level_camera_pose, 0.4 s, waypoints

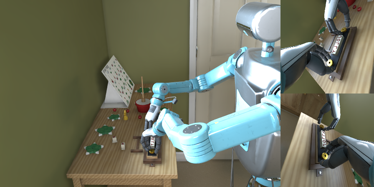R 22 678 1110, 0 100 0, -62 1 -78, 29, tips 15 24 125, 24 69 125, 6 68 125. L 9 675 948, 0 100 0, 78 0 -63, 29, tips 15 -25 124, 24 -68 125, 6 -69 125. Base. Camera 729, -3 38 92, 100 7 0
R506669527500600500438501422029t500500500i500500500m500500500 L502669487500600500578500437029t500500500i500500500m500500500 B500500500

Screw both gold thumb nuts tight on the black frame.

R506669527500600501518500402029t500499500 L502669487499600500598500517029i500501500m500501499 B500499500
